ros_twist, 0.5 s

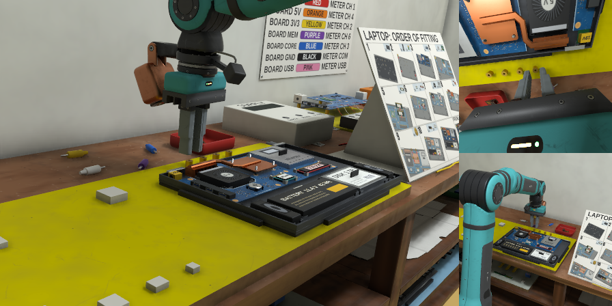R 698 -107 853, 0 0 -100, 16 99 0, 19. Camera 317 675 1086, 36 -90 -27, -91 -39 10

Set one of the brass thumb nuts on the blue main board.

twist: {linear: {x: 0.004, y: 0.001, z: -0.035}, angular: {x: 0.00, y: 0.00, z: 0.00}}
gripper: {position: 0.019}
